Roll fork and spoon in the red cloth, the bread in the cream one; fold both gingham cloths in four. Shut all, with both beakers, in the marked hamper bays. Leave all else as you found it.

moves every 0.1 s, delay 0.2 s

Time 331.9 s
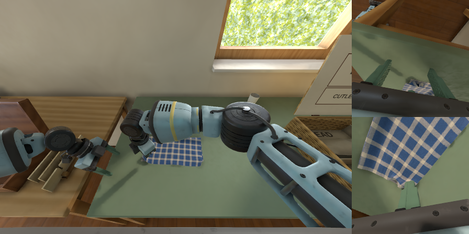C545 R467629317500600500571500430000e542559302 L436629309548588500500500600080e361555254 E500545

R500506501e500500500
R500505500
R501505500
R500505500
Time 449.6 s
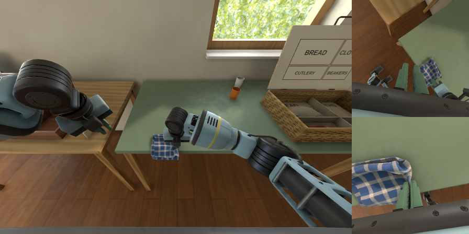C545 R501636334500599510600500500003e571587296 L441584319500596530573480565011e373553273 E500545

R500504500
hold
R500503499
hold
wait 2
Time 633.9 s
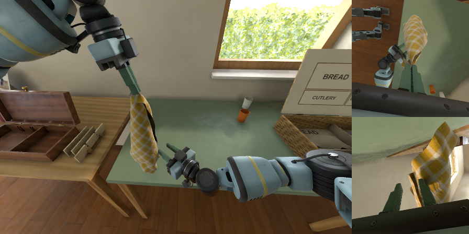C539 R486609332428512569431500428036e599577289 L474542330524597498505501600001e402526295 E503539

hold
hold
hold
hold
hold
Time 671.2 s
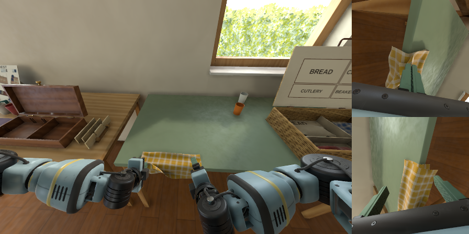C539 R523623314500561580535575443100e598581288 L466633326508570571503428570001e387574286 E503539

R494493506488492491500
R492495507488491492500
R490498508489489493500e496482507
R489500510490488495500
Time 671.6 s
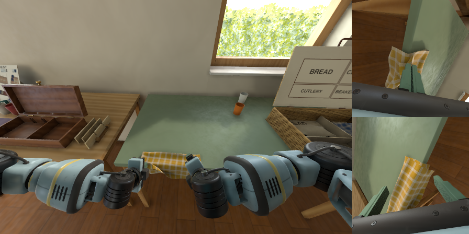C539 R520620317501576565554555436100e596573292 L466633326508570571503428570001e387574286 E503539

R490502510490487495500
R489503510490486495500
R489503510490486495500
R489502510490486496500
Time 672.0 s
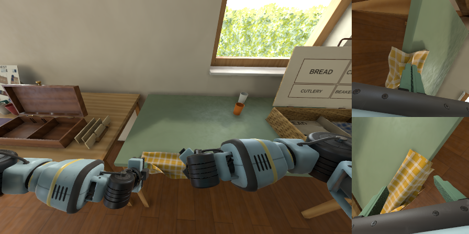C539 R516620320498584555568541439100e594567294 L466633326508570571503428570001e387574286 E503539

R489502510490487496500
R490502510490487495500
R490502510490486495500
R490502510490486495500
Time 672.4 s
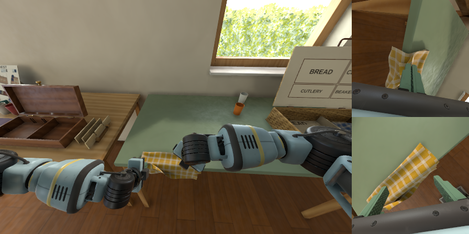C539 R510621325495592539583525451100e591563296 L466633326508570571503428570001e387574286 E503539

R490502510490486495500
R490501510490486495500
R490501510490487495500
R490503510490487495500
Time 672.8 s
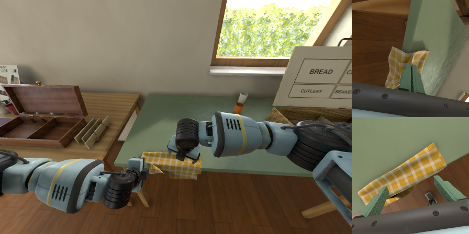C539 R506622330496597523593512466100e585561299 L466633326508570571503428570001e387574286 E503539

R491508509491486496500
R491513508491486497500
R492523506492489498500
R493530504493492500500
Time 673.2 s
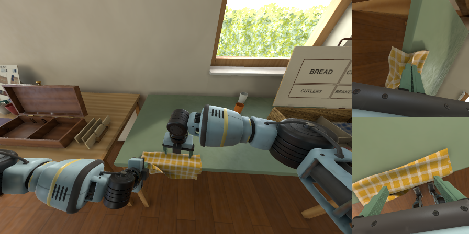C539 R502623333499599510598503482100e575561300 L466633326508570571503428570001e387574286 E503539

R496529502496495500500
R499521501e495508499
R500511500
R500503500
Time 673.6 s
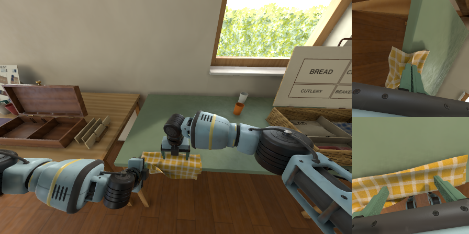C539 R499635335500600500600500496100e568567300 L466633326508570571503428570001e387574286 E503539

hold
hold
hold
hold
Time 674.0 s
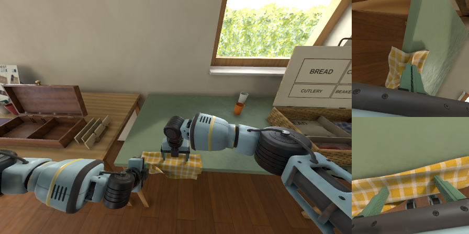C539 R499637335500600500600500496100e567568300 L466632326508570571503428570001e387574286 E503539

R500501500
R500502500
R500502500
R500502500
R500502500
R500502500
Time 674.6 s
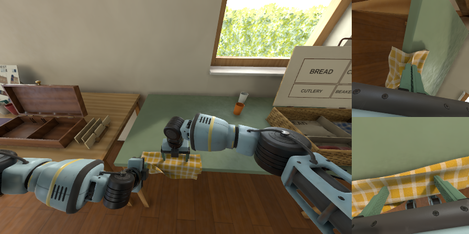C539 R499638335500600500600500495100e567568300 L466632326508570571503428570001e387574286 E503539

R500502501
R500502504
R501502506
R501502508
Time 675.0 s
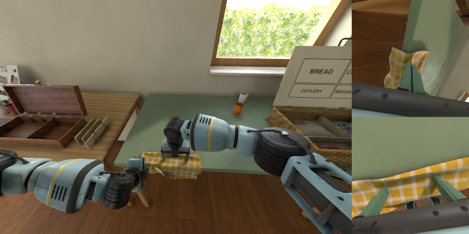C539 R499638335500600500600500496100e567568300 L466632326508570571503428570001e387574286 E503539

R501502509500501500500
R501502509
R501502509
R501502508
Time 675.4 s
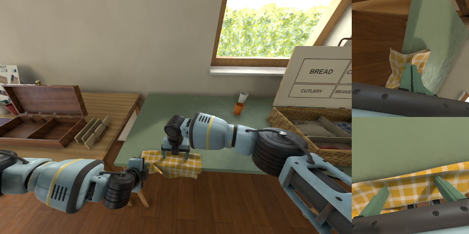C539 R500638338500600500600500495100e566568300 L466632326508570571503428570001e387574286 E503539

R501502507
R501502506
hold
hold
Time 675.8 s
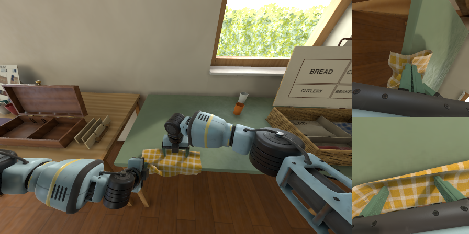C539 R500638341500600500600500495100e564568300 L466632326508570571503428570001e387574286 E503539

hold
hold
hold
hold
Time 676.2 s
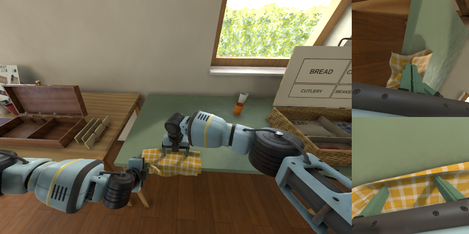C539 R500638342500600500600500495100e563569300 L466632326508570571503428570001e387574286 E503539

hold
hold
hold
hold
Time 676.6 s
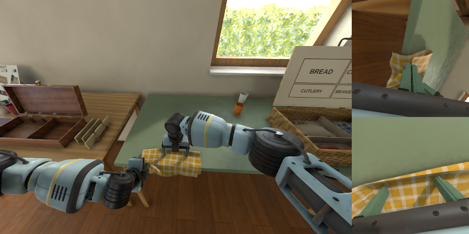C539 R500638342500600500600500495100e563569300 L466632326508570571503428570001e387574286 E503539

hold
L500500500500500500513
hold
hold
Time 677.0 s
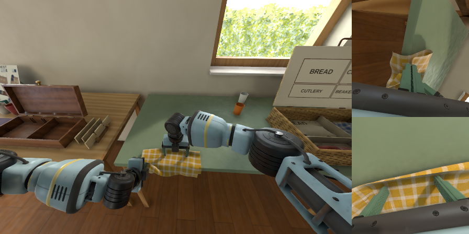C539 R500638342500600500600500495100e564569300 L466632326508570571503428570001e387574286 E503539

hold
L500500500500500500509
L499499497
L499496492500500500507
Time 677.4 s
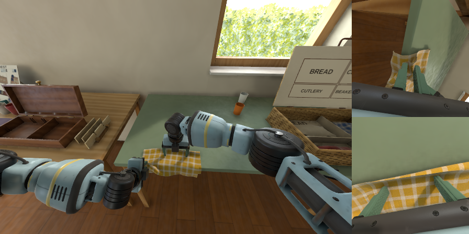C539 R500638342500600500600500495100e564569300 L466632326508570571503428570014e387574286 E503539

L499493487e497496499
L499490483500501500505e497495499
L498490486499502502500
L498492492497504505500
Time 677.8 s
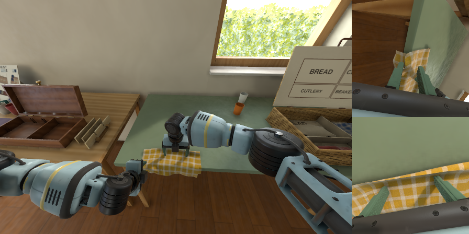C539 R500638342500600500600500495100e563569300 L466630322508569572503428569035e386573286 E503539

L497490495496506509500
L496488494495507511500
L496487495494508511500
L497487497494510510500
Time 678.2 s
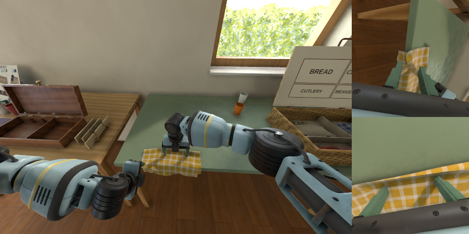C539 R500638342500600500600500495100e563569300 L464626317507573568515432572035e386570286 E503539

L497489500493511509500
L497491503493511508500
L497492505493511508500
L496492505492511508500
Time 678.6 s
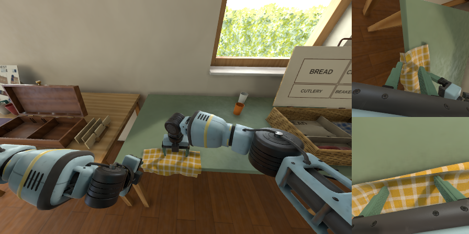C539 R500638342500600500600500495100e563569300 L463621316505580560535443574035e385562288 E503539

L497492504492511507500
L497492504492511507500
L496492504492512507500e500481500
L496492504493511507500
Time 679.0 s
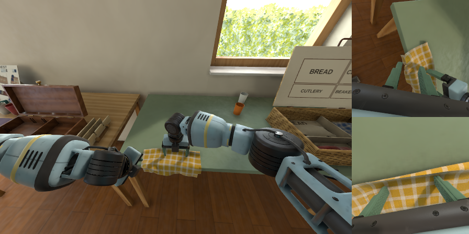C539 R500638342500600500600500495100e563569300 L462617318505587550554456572035e383555288 E503539

L497493504494509506500
L498495503495507504500
L499497501497504502500
hold
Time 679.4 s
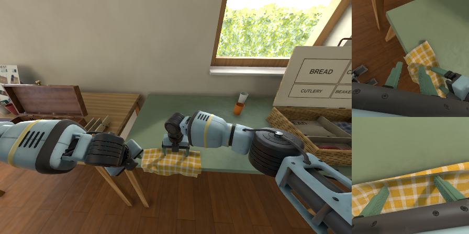C539 R500638342500600500600500495100e563569300 L460614319503592540568469566035e383548288 E503539

L500500501
hold
hold
hold
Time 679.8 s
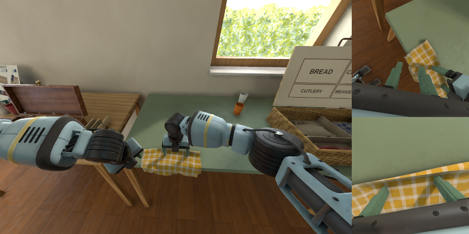C539 R500638342500600500600500495100e563569300 L460613320503592538570471565035e383547288 E503539

hold
L499501501500500501500
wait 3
R501502501
R501502503
R501502505
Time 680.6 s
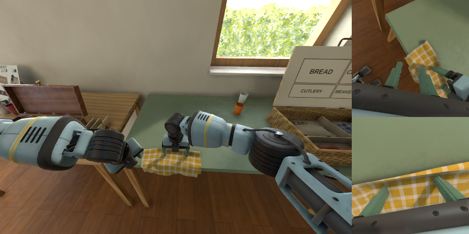C539 R500638342500600500600500495100e563569300 L460614320502592539570471565035e384547288 E503539

R501501506
R502502507
R502502508
R501502507
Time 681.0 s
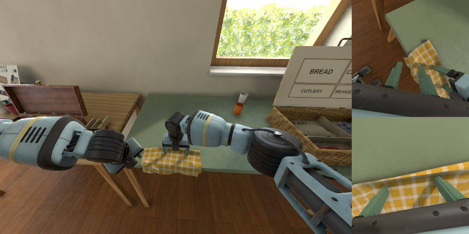C539 R500638344500600500600500495100e563569300 L460614320502592539570471565035e384547288 E503539

R501502506
R501501504
hold
hold
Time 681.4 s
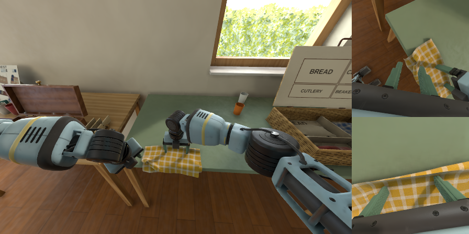C539 R501638347500600500600500495100e561569300 L460614320502592539570471565035e384547288 E503539

hold
hold
R501502501499500500500
hold
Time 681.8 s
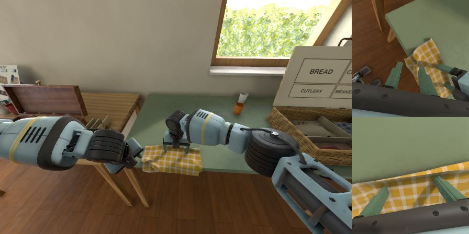C539 R501638347500600500600500495100e561569300 L460614320502592539570471565035e384547288 E503539

hold
hold
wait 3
L501501503498498499465
L502502507495494498500
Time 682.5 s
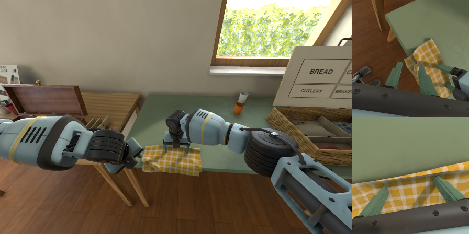C539 R501638347500600499600500495100e560569300 L460614320502592539570471565035e384547288 E503539

L502502510492491496500
L503502512490489495500
L503502513489488495500
L503503513489488496500
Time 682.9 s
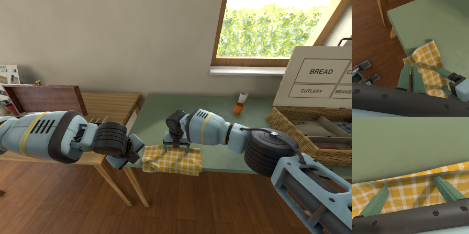C539 R501638347500600499600500495100e560569300 L460614323502595531562474574000e385547289 E503539

L503503513489487496500
L503503514489487495500
L503502514489488495500
L503502513489488496500
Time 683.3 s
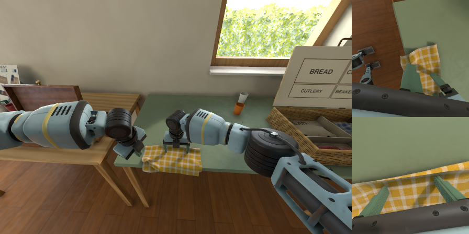C539 R501638347500600499600500495100e560569300 L462615328504598517548483586000e388548291 E503539

L504505513489488497500
L503508514489488498500
L502512513488489500500
L502515513488489501500e523507513
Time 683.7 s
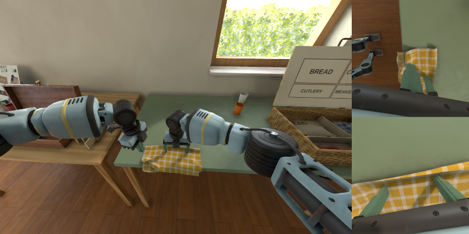C539 R501638347500600499600500495100e560569300 L463617334509600499528498596000e392551294 E503539

L502517514488489502500
L502518513488489502500
L502521509491492502500
L502524505495495501500
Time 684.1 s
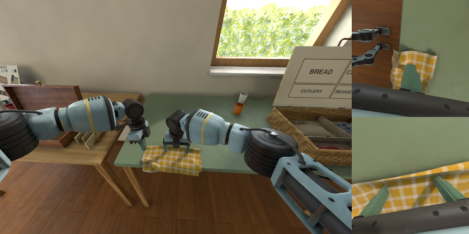C539 R501638347500600499600500495100e560569300 L464622339509598484514514598000e401554299 E503539

L501523502498498501500
L501519499
L501511496500500500500
L500504494
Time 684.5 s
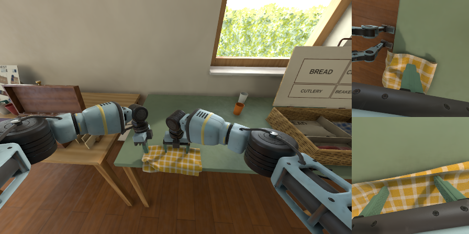C539 R501638347500600499600500495100e560569300 L465633342509596475505524597000e408561302 E503539

L499501491
L499500488e491496497
L498500487e491495497
L498500487
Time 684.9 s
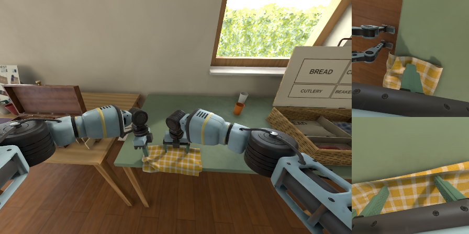C539 R501638347500600499600500495100e560569300 L465635339509596475505524597000e407562301 E503539

L499500487
L499501487
L499501487
L498501487
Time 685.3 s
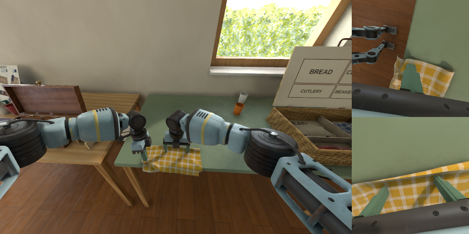C539 R501638347500600499600500495100e560569300 L464635333509597475505524597000e403561299 E503539

L498501487
L498502487
L497503488
L497503488
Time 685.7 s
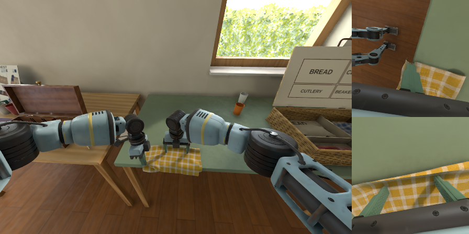C539 R501638347500600499600500495100e560569300 L464635327509597475505524597000e399561297 E503539

L498503487
L498503487
L498504487
L498503488e494498497
